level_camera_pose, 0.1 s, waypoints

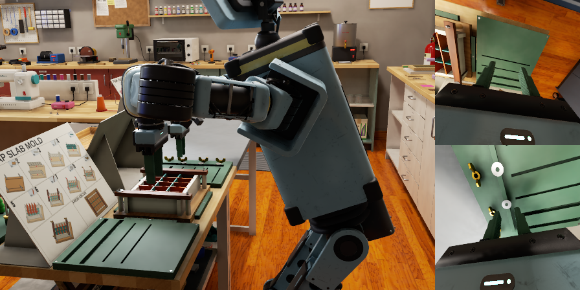R -154 505 1757, 0 100 0, -19 0 -98, 29. L -165 372 1102, 1 100 0, -19 0 -98, 50. Base. Camera 555, -1 26 97, 100 2 0
R462626689500600500481500402029 L459593526501600500481500402050 B500500500

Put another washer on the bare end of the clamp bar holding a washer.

R462628689500600500480500402029 L459593526500600499481499402050 B499500500
